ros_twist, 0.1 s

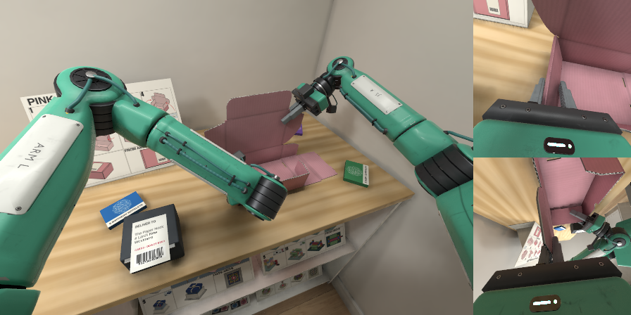R 703 -112 183, -31 74 -59, -91 -41 -3, 3. L 541 31 41, 71 33 -63, 42 -91 0, 30. Base. Camera 140 4 488, 76 5 -64, 7 -100 0

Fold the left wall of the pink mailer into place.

right_twist: {linear: {x: -0.004, y: -0.002, z: 0.003}, angular: {x: 0.00, y: 0.00, z: 0.00}}
right_gripper: {position: 0.000}
left_twist: {linear: {x: 0.018, y: 0.012, z: -0.007}, angular: {x: -0.26, y: 0.54, z: 0.00}}
left_gripper: {position: 0.026}
cmd_vel: {linear: {x: 0.000, y: 0.000}, angular: {z: 0.00}}
